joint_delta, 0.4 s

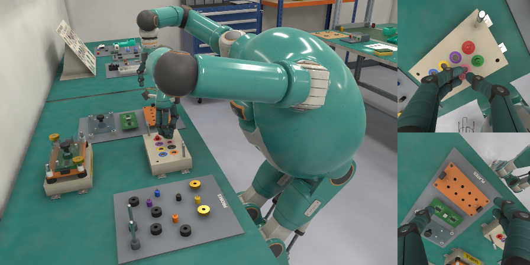R joints 105 99 -58 128 110 -95 -77, 389 -293 940, 0 0 -100, -71 71 0, 110, tips 0 -64 146, 12 63 147, -12 63 147. L joints 129 39 -84 112 -80 84 -30, 391 -22 872, 4 5 -100, -64 -77 -7, 4, tips 0 11 145, 12 -9 147, -12 -10 146. Torso joints 365. Base. Camera 520 891 1347, -21 -86 -46, -96 26 -5

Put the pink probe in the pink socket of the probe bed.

R500501500500500501499501t500500500i500500500m500500500 L493492495499488492505496t500495499i500502499m500503499
